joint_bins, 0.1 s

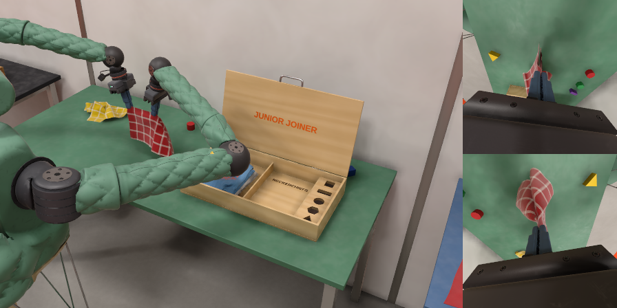R joints 82 34 -70 106 93 -94 -21, 738 -28 235, -1 24 -97, -100 -4 0, 2. L joints 122 39 -121 110 117 -61 -29, 732 103 234, 1 -24 -97, 100 4 0, 2. Torso joints 601. Base. Camera -533 -1178 1172, 70 43 -56, 52 -85 0

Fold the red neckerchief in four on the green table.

127 125 126 128 126 130 130 11 127 132 126 130 126 129 126 10 128 128 128 128
